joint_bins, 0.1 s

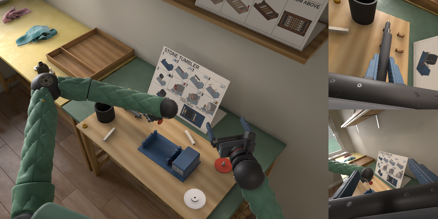R joints 57 33 -13 134 -123 75 24, 660 -143 446, 75 66 -7, 66 -75 2, 110. L joints 113 38 -118 106 -108 107 144, 801 288 123, 20 70 -69, 98 -18 10, 21. Torso joints 464. Base. Camera -13 -311 1248, 57 35 -74, 52 -86 0

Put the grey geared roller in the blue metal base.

128 128 128 128 128 128 128 255 132 123 126 135 134 129 139 0 128 128 128 128
